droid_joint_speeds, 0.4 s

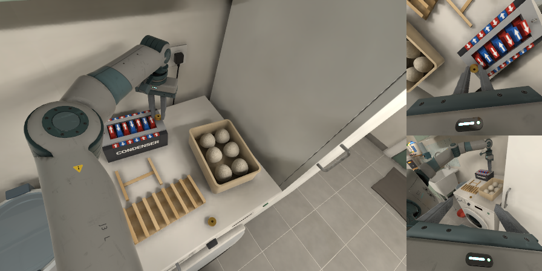R joints 15 65 36 129 -46 86 4, 362 -315 341, 23 87 -43, 85 -40 -34, 128. L joints 102 32 -110 58 106 -85 16, 767 328 115, 0 0 -100, 14 99 0, 25. Torso joints 661. Base. Camera 241 261 701, 59 -14 -79, -4 -99 14

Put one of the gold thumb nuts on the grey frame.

[0.00, 0.01, -0.01, 0.00, 0.00, 0.00, 0.00, 0.00, -0.04, 0.01, 0.11, 0.00, -0.09, -0.05, -1.86, 0.91, -0.002, 0.000, 0.000, 0.000]
